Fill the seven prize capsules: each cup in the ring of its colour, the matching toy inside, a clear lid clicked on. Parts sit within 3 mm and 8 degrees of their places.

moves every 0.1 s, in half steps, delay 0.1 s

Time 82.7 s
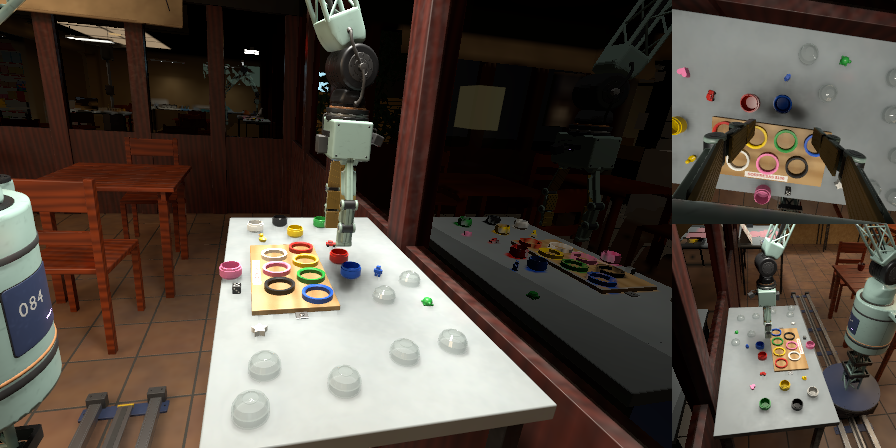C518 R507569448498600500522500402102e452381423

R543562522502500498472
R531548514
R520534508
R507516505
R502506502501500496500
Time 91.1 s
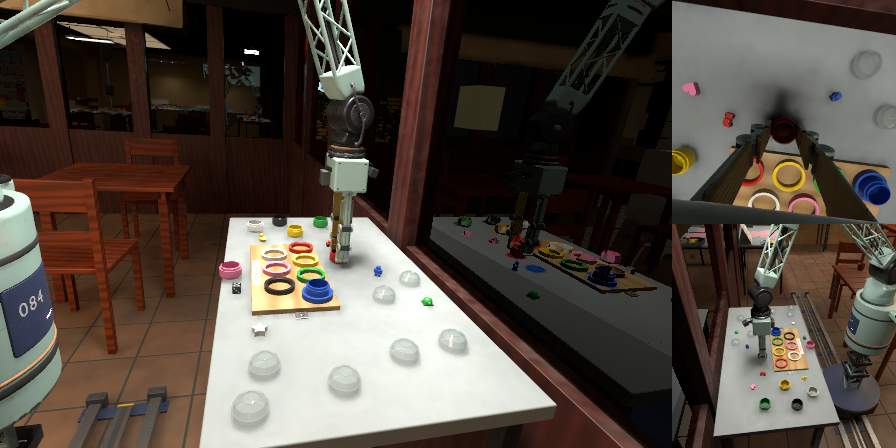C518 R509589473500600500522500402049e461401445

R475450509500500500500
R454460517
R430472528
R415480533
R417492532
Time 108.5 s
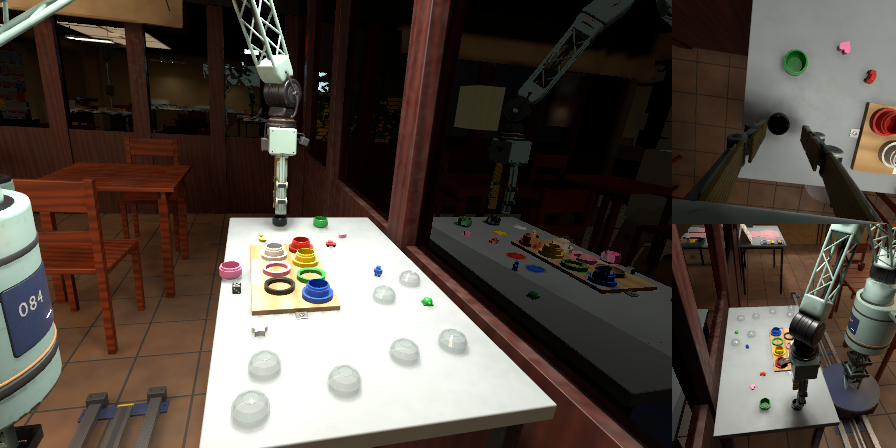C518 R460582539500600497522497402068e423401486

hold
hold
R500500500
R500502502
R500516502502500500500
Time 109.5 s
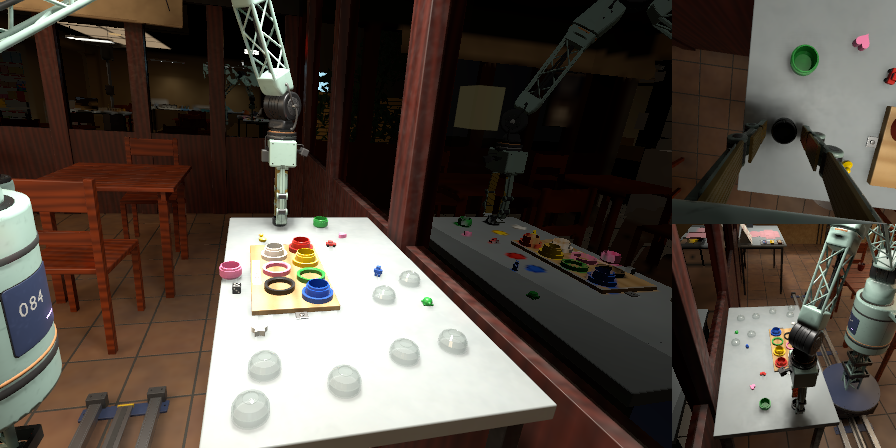C518 R461589541500600501522500402068e425405488

R500500498
R500500500500500500478
hold
R500500500
hold
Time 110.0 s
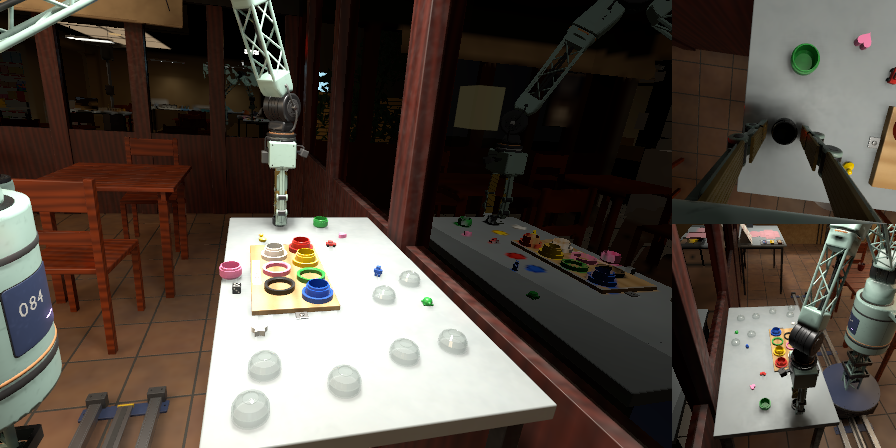C518 R461590541500600501522500402060e425405488

hold
hold
R500500500500500500496
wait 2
R499480496
R502462489
R505456464
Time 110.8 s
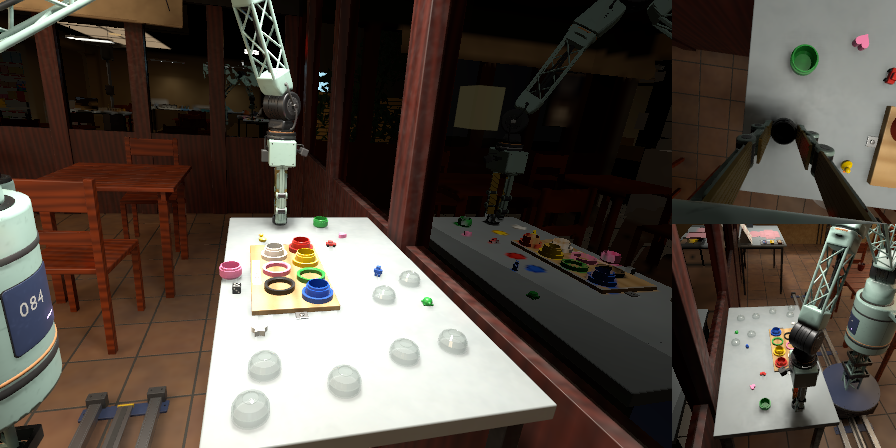C518 R461587540500600501522501402048e425404488

R509468441
R512476416
R515478399
R515484389
R515488389
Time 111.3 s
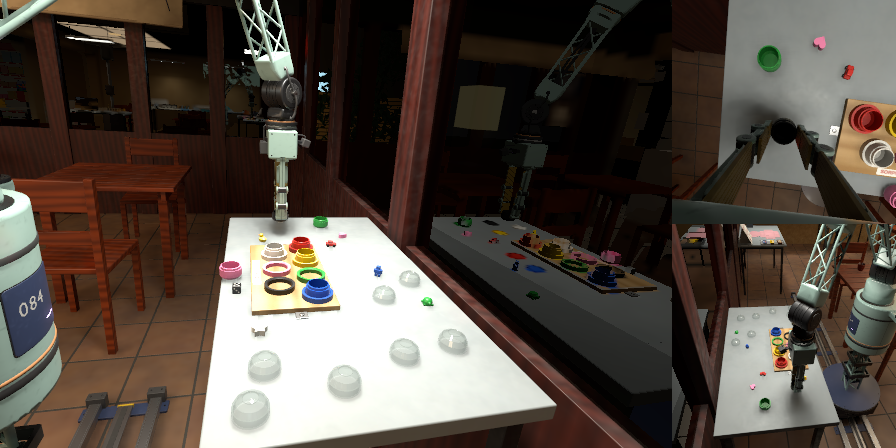C518 R464579520501600502522502402048e426393475

R515492389
R515494389
R516494391
R515496389
R517498389
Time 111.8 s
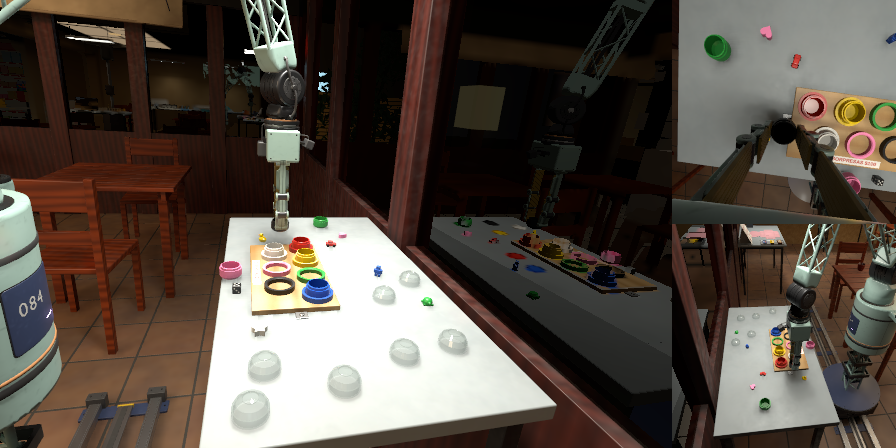C518 R467577491500600502522502402048e433385459

R517498389
R515500389
R515502389
R516502391
R516502391
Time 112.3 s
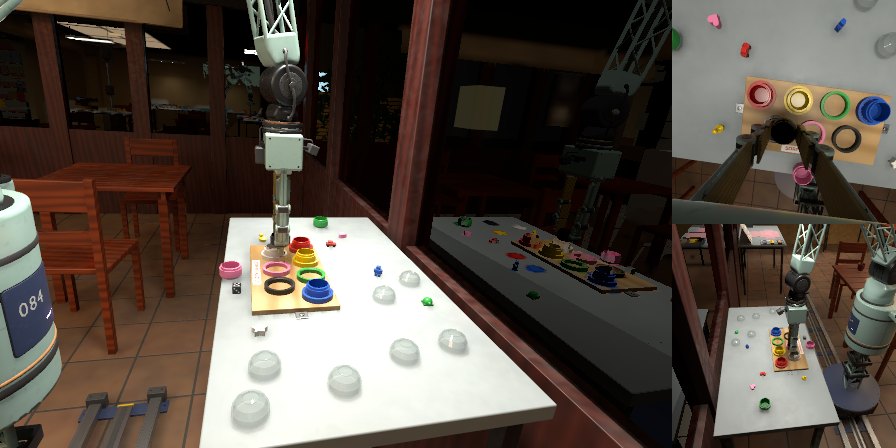C518 R472577459500600502522502402048e442380438

R517506389
R516508391
R516510401
R512512416
R509518441
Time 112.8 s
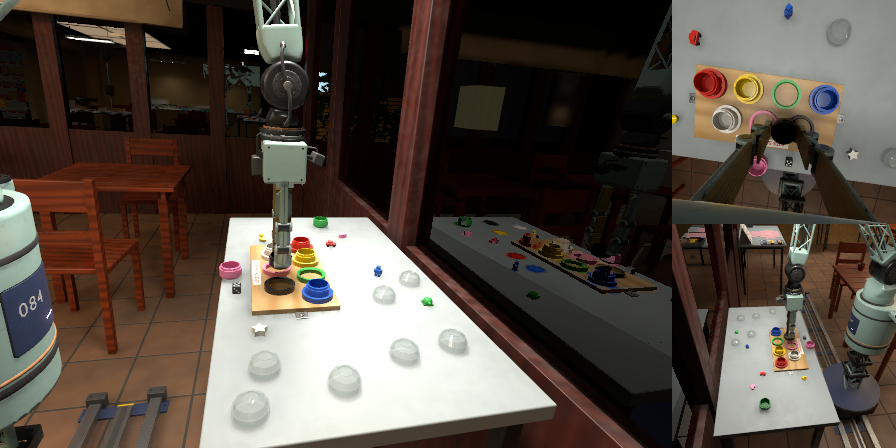C518 R476578434500600502522502402048e449379423

R505522462
R501516484
hold
hold
hold
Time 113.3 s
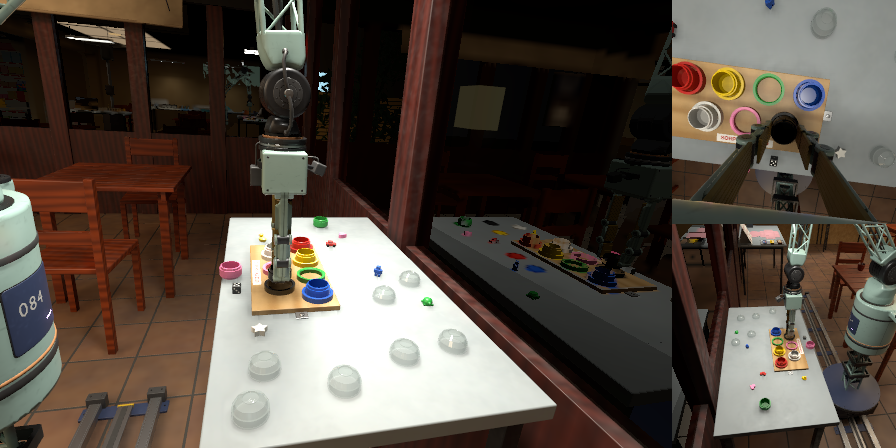C518 R476582427500600501522501402048e454381418

R502514500
R502524502498500500500
R502526502
R500516500498500500519
R500508498
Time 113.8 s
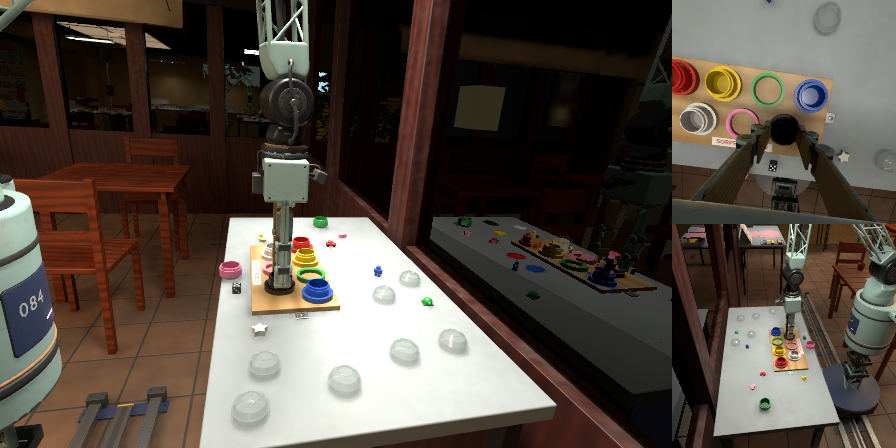C518 R477586427500600499522499402048e458385420

R500504500
hold
hold
hold
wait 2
R500478500502500500500
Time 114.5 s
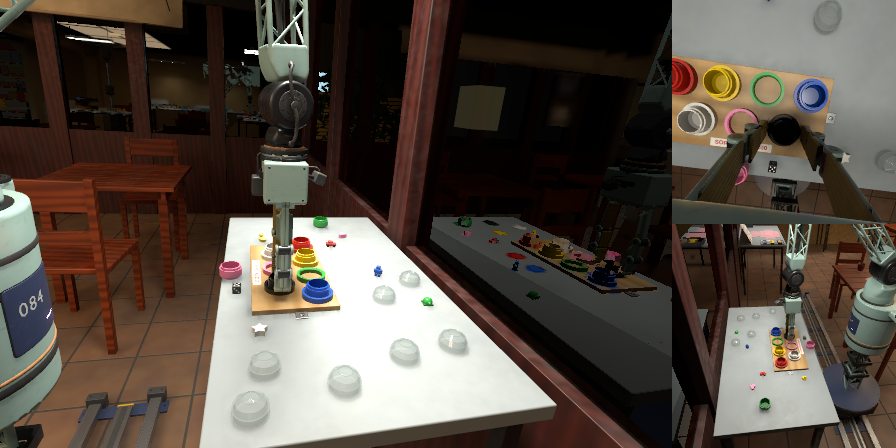C518 R477587427500600499522499402067e458386421

R500458502
R500452510
R505464524
R509478547500500502500
R509486569
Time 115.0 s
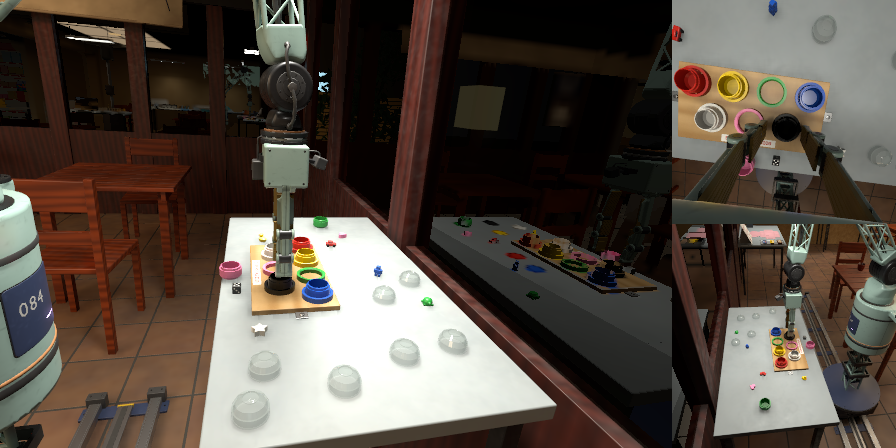C518 R477578429500600500522500402067e451379419

R515496591
R516496603
R517496609
R517498609
R517500609
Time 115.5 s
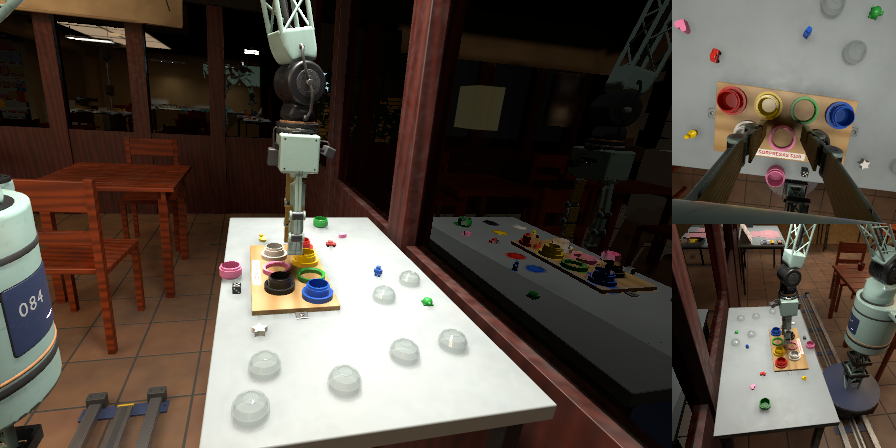C518 R481576453499600499522499402067e446380434

R517500611
R515502609
R515500609
R517502609
R517504609
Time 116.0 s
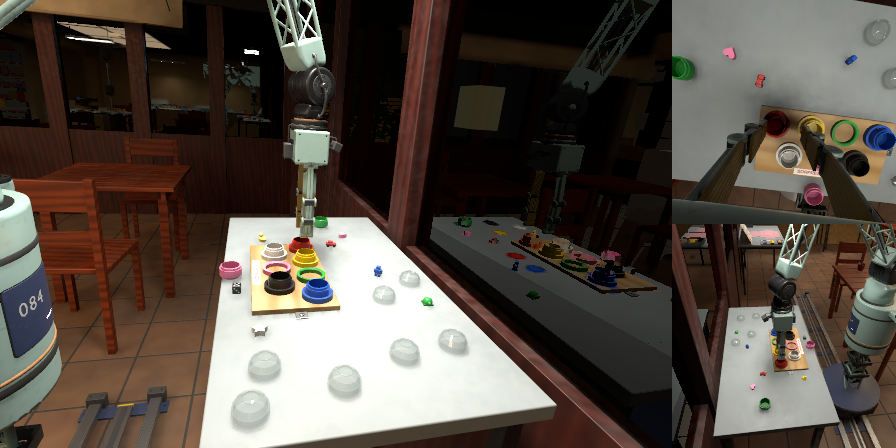C518 R485576482499600499522499402067e443386450

R519504610
R517504611
R517506611
R517506609
R517508609
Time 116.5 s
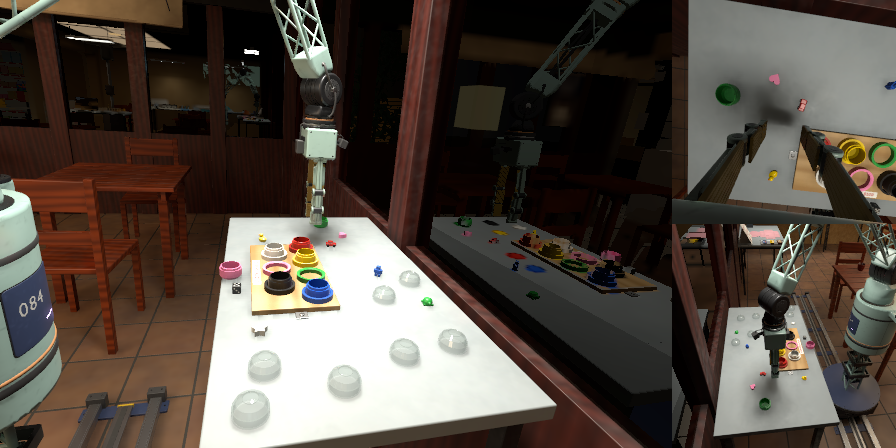C518 R490577511499600499522499402067e441396465

R516510605
R517514599
R514516585
R510522561
R507524537
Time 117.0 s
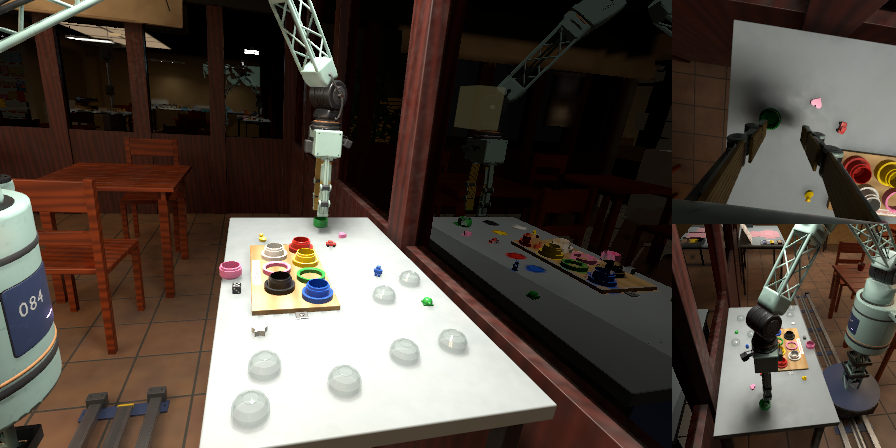C518 R494579537499600498522499402067e441408479

R503518516
hold
hold
hold
R499516504
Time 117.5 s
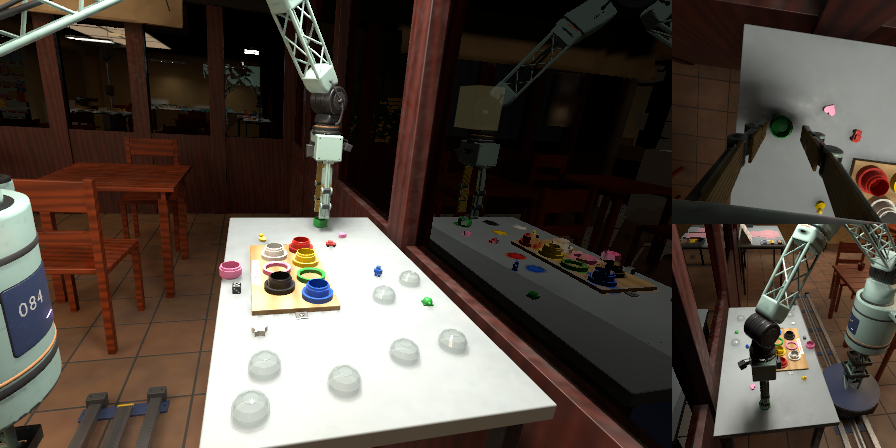C518 R495583542500600500522500402067e442412481

R498530511500500498500
R500536508
R498530502
R500516500
hold
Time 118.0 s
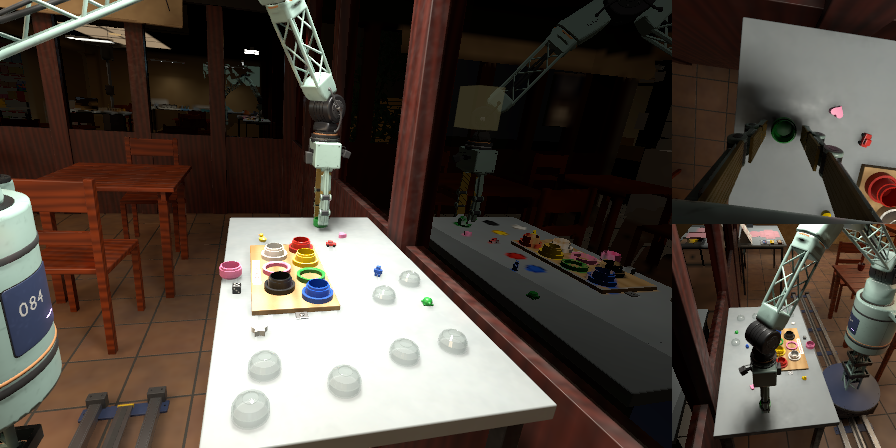C518 R495589543500600500522500402067e443416484

hold
R502498500502500500478
hold
R500500498
hold
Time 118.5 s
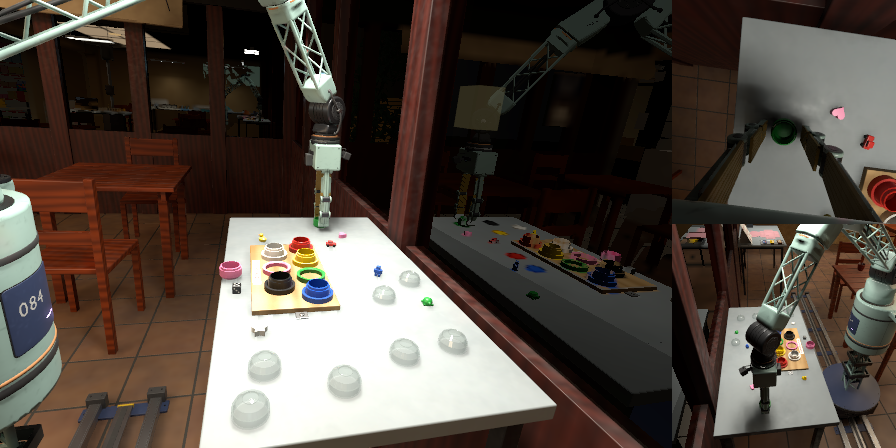C518 R495589544501600501522501402067e443416484

hold
hold
hold
R500500500500500500496
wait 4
R500480498498500500500
R500460490
R499454464
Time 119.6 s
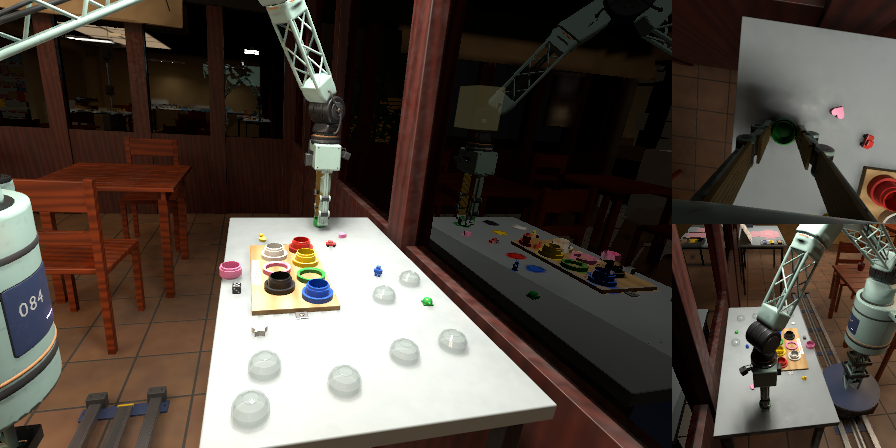C518 R495587543501600500522500402048e442413483

R498466437
R499474413
R498478396
R499484388
R499488388
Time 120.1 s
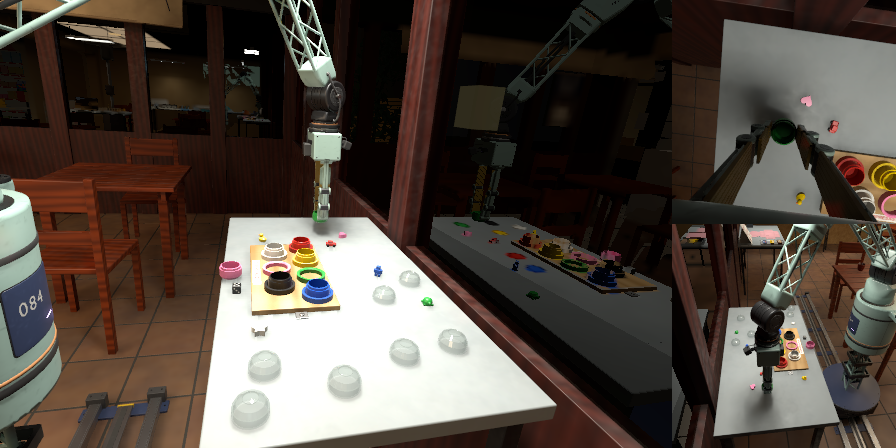C518 R494579526501600502522501402048e442402472

R496490387
R498492386
R498494386
R498494386
R498496386
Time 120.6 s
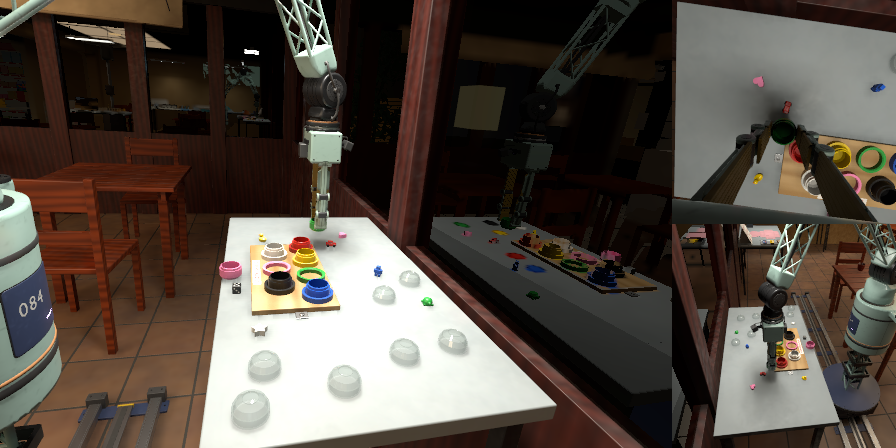C518 R494577495501600502522502402048e445391455

R498498386
R499500388
R498500386
R498502386
R499506390
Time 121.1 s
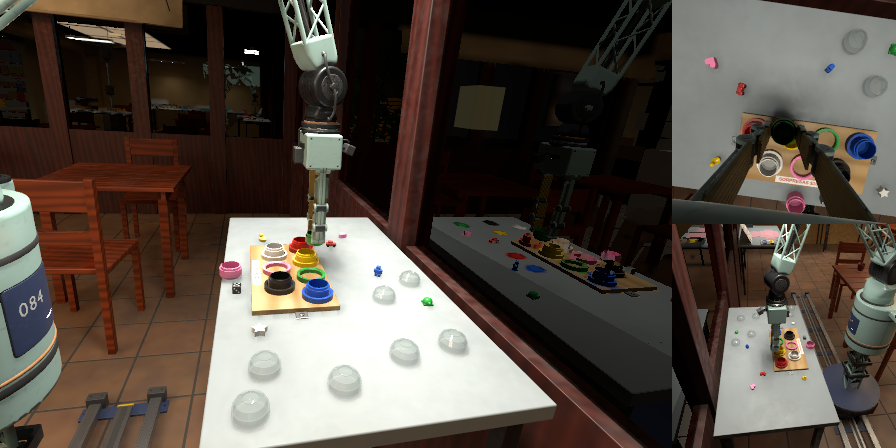C518 R493576465501600502522502402048e449385438

R500506404
R499510423494500501500
R498520449
R499526476
R500518492
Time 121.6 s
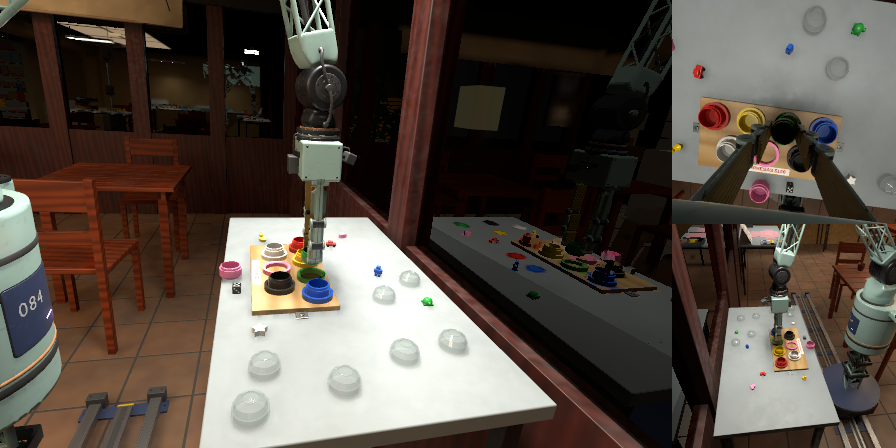C518 R492579442500600501522501402048e455385425

R502506498
hold
hold
R500516502
R502530502502500500500
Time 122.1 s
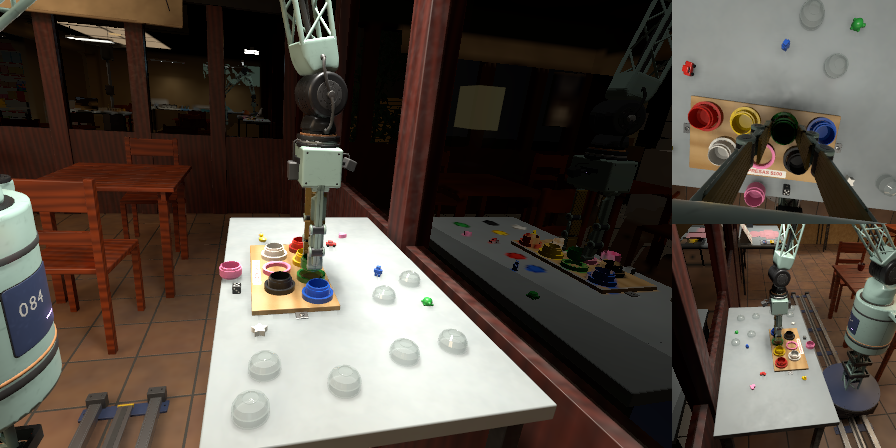C518 R492581441500600499522499402048e456386426

R502532500
R500520498502500500519
R500508500
hold
hold
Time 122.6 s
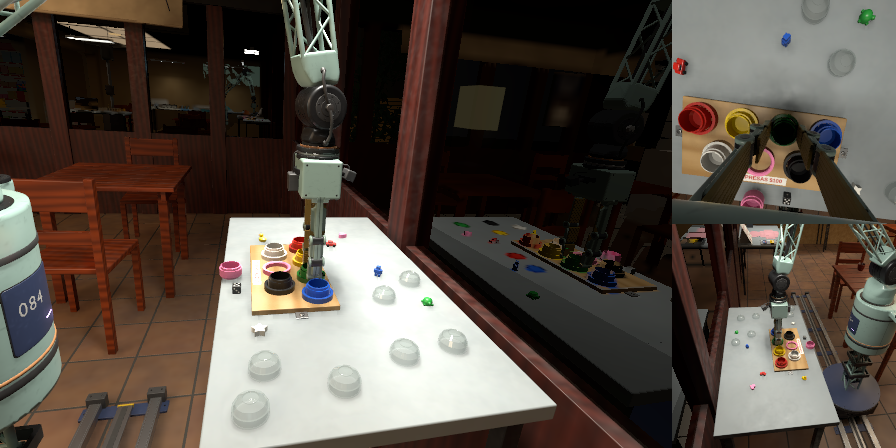C518 R493587442500600500522500402064e460390427

hold
hold
hold
R500480500
R500460498
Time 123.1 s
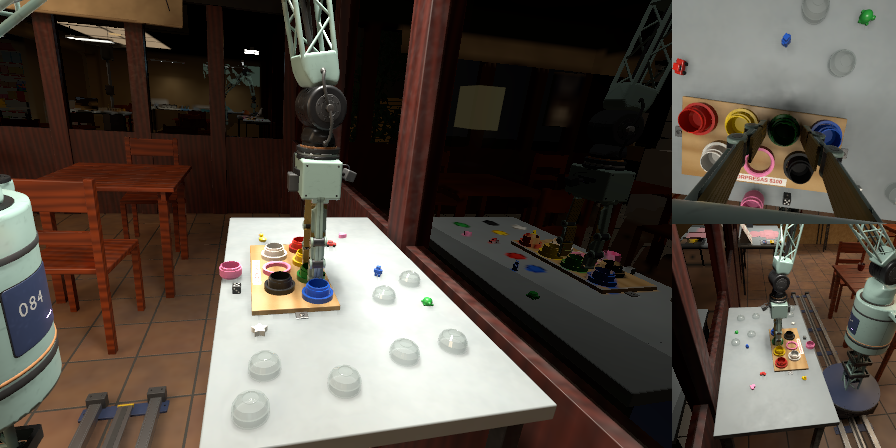C518 R493587442500600500522500402068e459389427

R496452489
R495460476
R491476453
R484488430
R481496410
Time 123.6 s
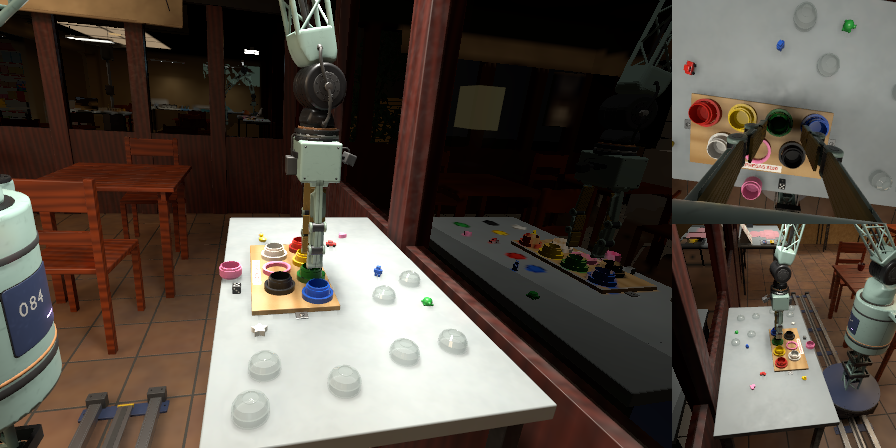C518 R491577436500600501522500402068e454382421

R478496398
R475496393
R477498392
R477500392
R477500390
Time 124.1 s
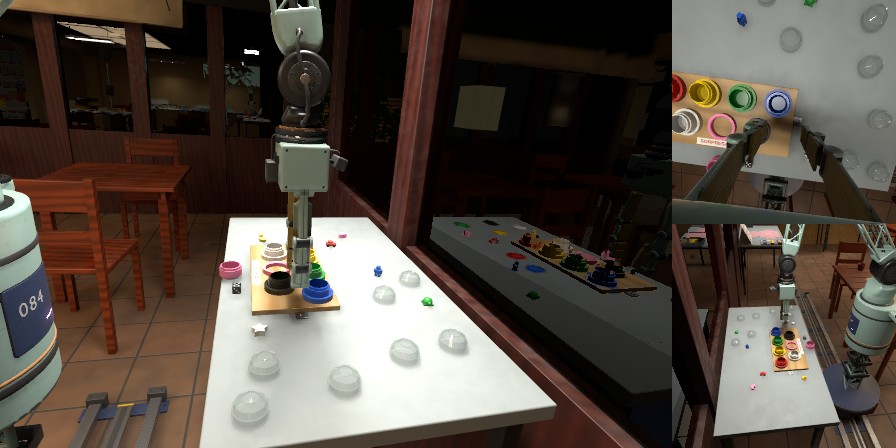C518 R485576407501600502522502402068e455377398

R477502392
R475502393
R475502393
R477504392
R477506390
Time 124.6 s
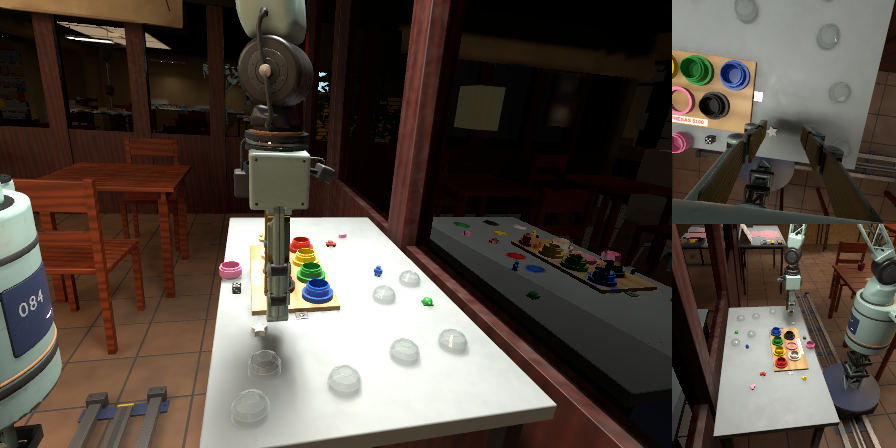C518 R479576379501600502521502402068e455376375

R475508393
R475510393
R476512395
R476514399496498501500
R480516406
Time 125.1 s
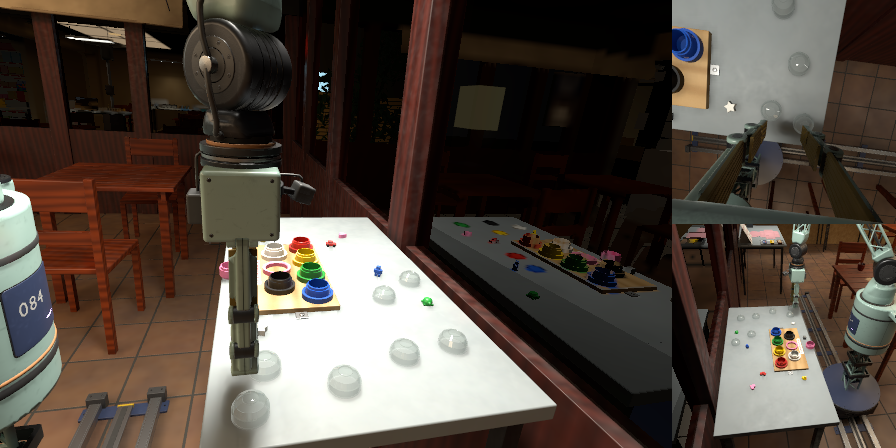C518 R473578353500600502521501402068e453377356

R486520425
R490522447
R495514473
hold
hold
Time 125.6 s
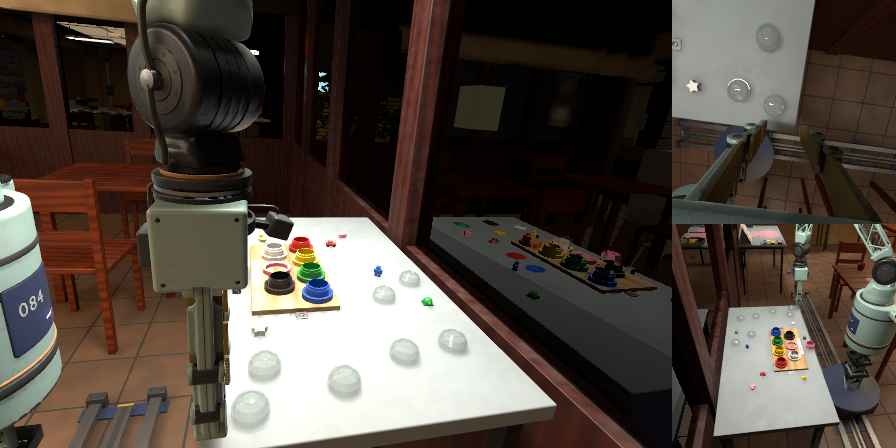C518 R469583336500600501522501402068e454381341

hold
hold
hold
B500502500
B500508500
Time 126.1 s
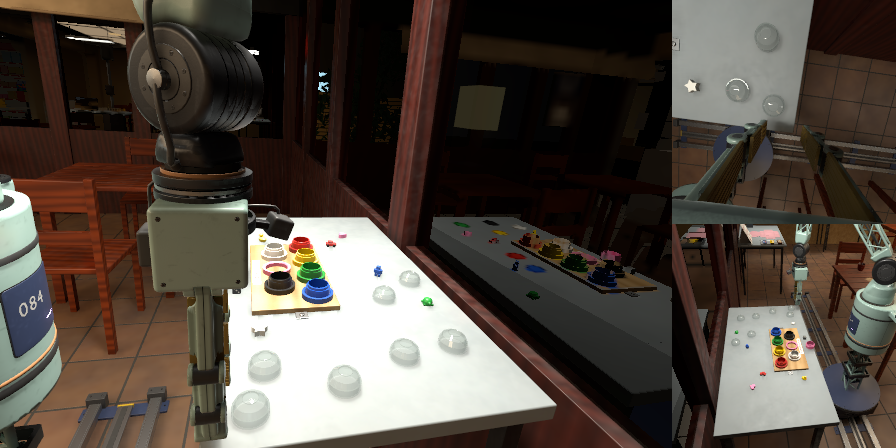C518 R469582336500600500522500402068e454381342

B500516500
R500500502 B500525500
B500534500
B500542500
B500549501
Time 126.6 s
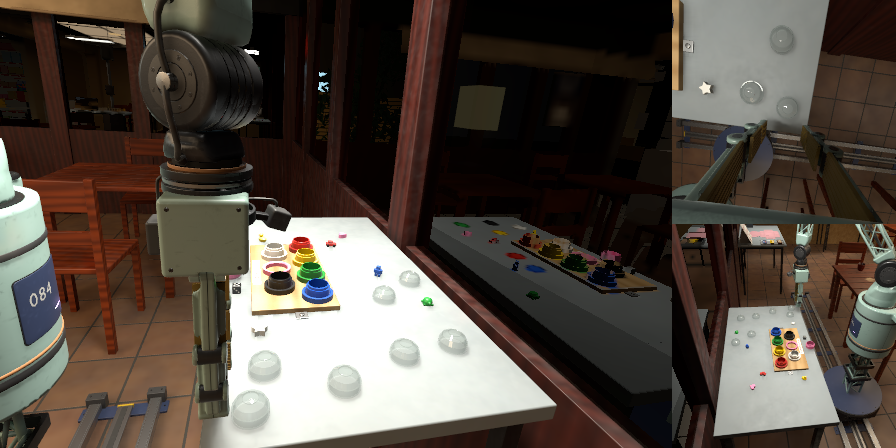C518 R467582345500600500522500402068e452381351

B500554501
B500558500
B500562500
B500565500
B500567500
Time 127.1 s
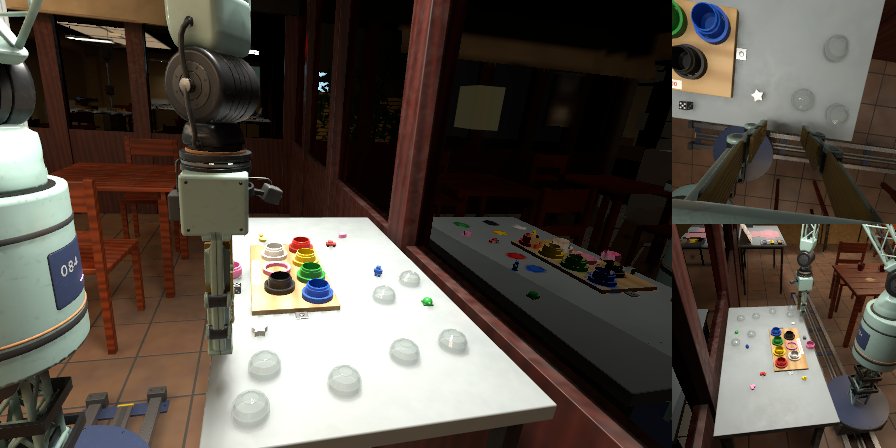C518 R461582374500600500522500402068e445381380

B500568501
B500567501
B501566500
B501562500
B500558500
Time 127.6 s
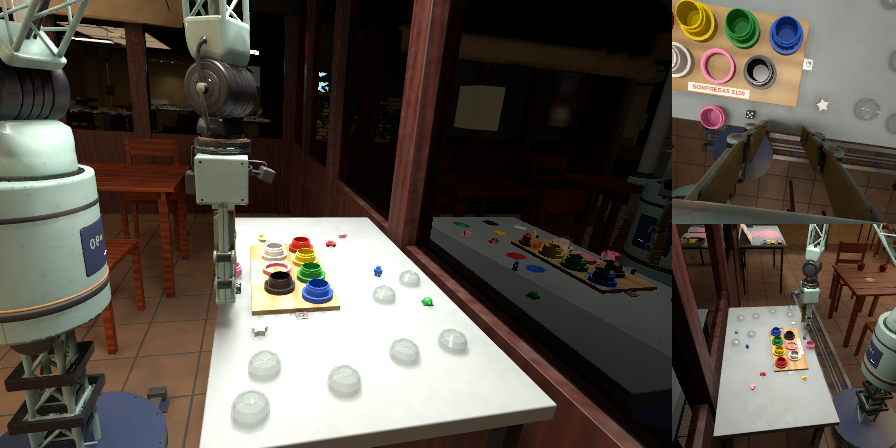C518 R453582409500600500522500402068e438381415

B500552501
B500547500
B500540500
B500532500
B500524501
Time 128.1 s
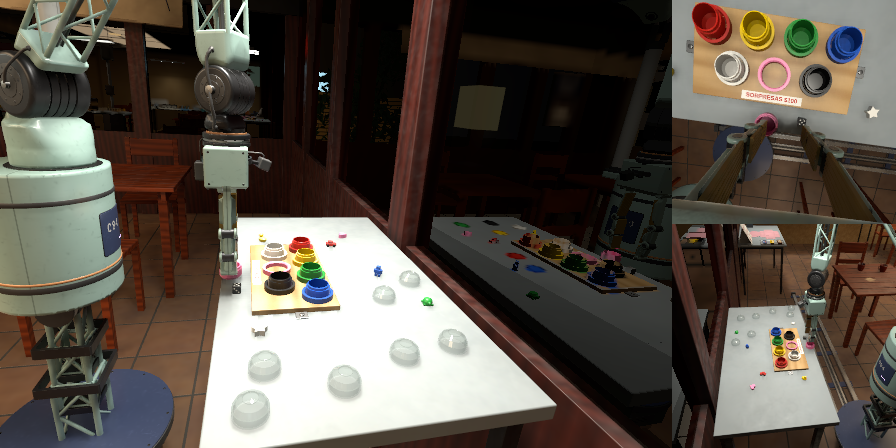C518 R447582435500600500522500402068e432381441

B500515500
B500507500
hold
hold
hold
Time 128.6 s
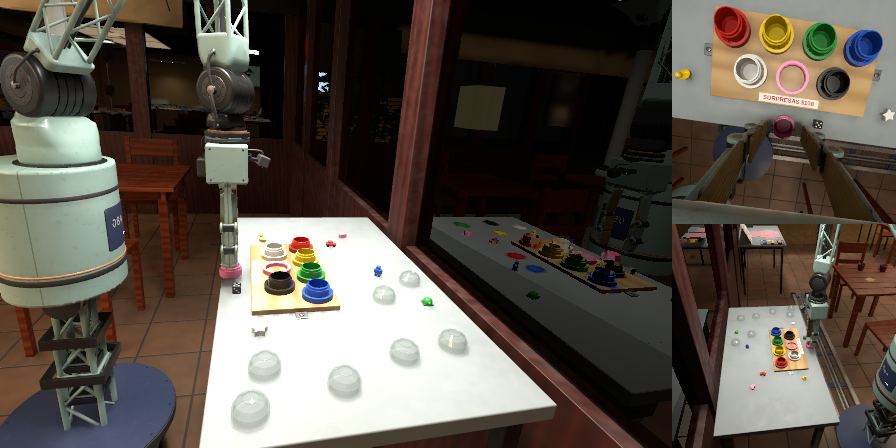C518 R446582442500600500522500402068e430381448

hold
R500518502
R499534504
R500538502
R498526500
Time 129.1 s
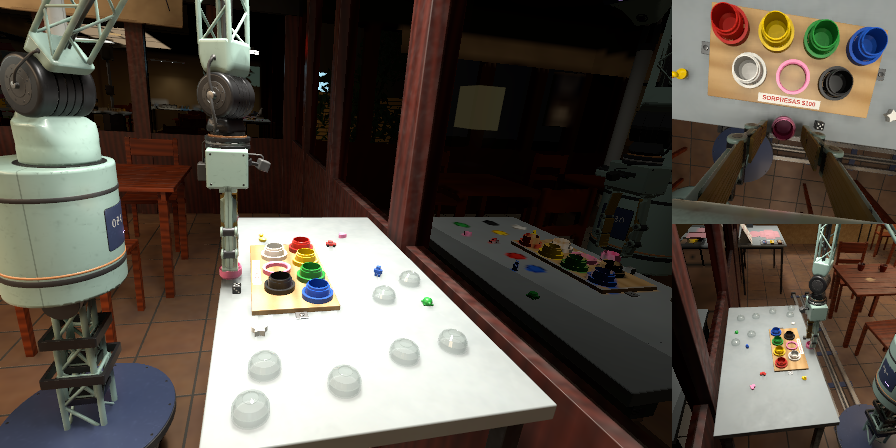C518 R446586443500600500522500402068e434384447

R500514500
hold
hold
R500498500500500500478
hold
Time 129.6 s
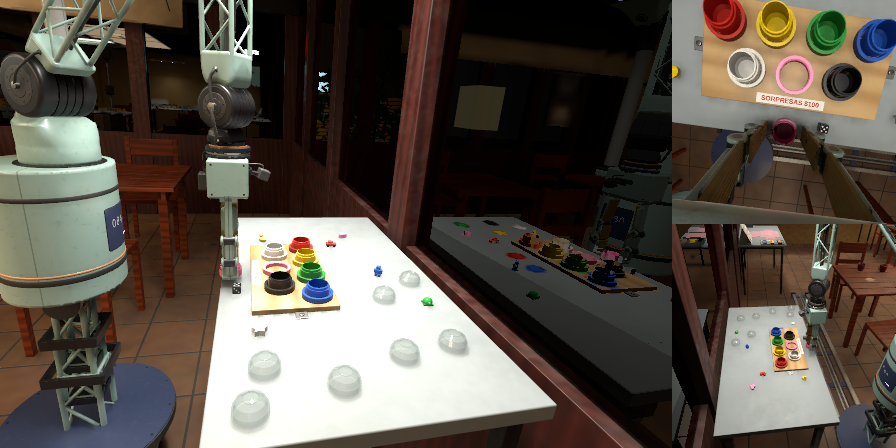C518 R446590443500600500522500402068e437387446

hold
hold
hold
hold
R500480500500500500495
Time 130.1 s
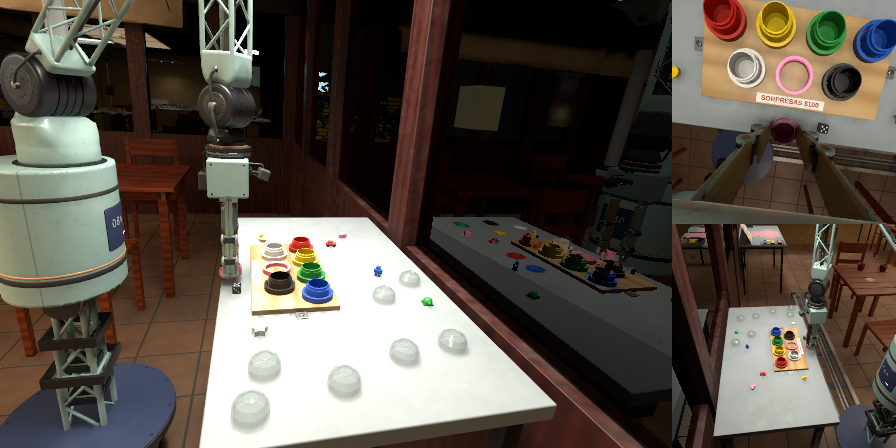C518 R446590443500600500522500402049e437387446

R504462501
R522454506
R547460509
R570470515
R587480516
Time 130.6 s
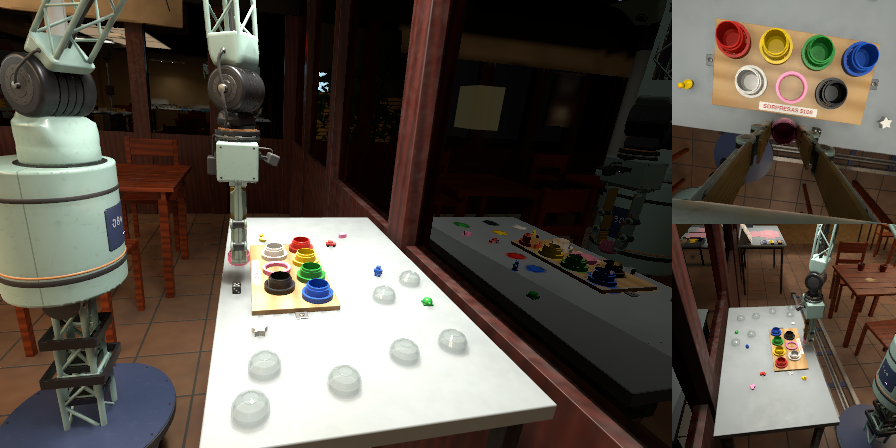C518 R452580444500600500522500402049e431380451

R587494516
R574504514
R549512511
R530518506
R511514502
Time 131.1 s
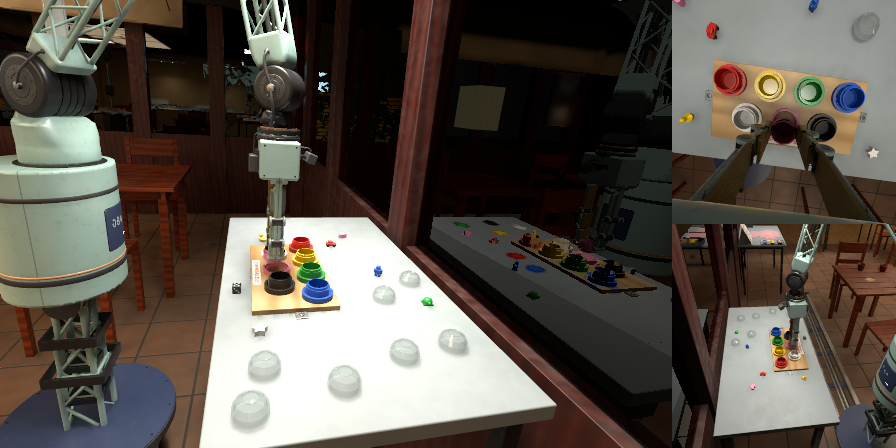C518 R471580448498600500522500402049e435383457

hold
hold
hold
R500500500
R500508500
